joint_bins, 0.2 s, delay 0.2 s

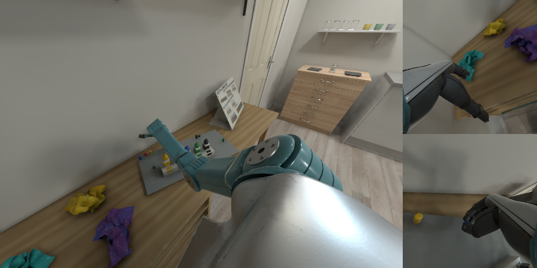R joints 43 13 12 68 -24 -80 48, 581 -486 830, 0 0 -100, 41 -91 0, 6, tips 16 37 123, 24 58 125, 7 59 125. L joints 12 9 -17 144 0 -114 19, 374 179 914, -6 0 -100, -100 0 6, 96, tips 15 12 123, 21 -106 124, 4 -106 125. Torso joints 302. Base. Head -60 38. Camera 114 -75 1370, 39 -68 -61, -87 -50 0

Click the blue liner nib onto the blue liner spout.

113 128 133 169 130 102 116 0 128 129 128 128 127 128 127 127 128 128 128 128 128 128 128 128 255 128 128 128 128 128 128 128 128 128 128 128 128 128 128 128
